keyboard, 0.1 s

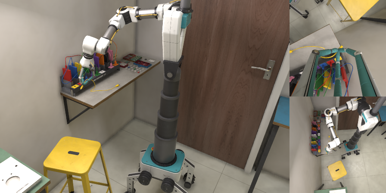R -361 769 1402, -24 96 14, -97 -23 -8, 0, tips 0 -5 200, 3 3 201, -5 3 201. Base. Camera 1737, 2 52 85, 100 -4 0

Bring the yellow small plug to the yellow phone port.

> d1 r18 w11 q1 z11
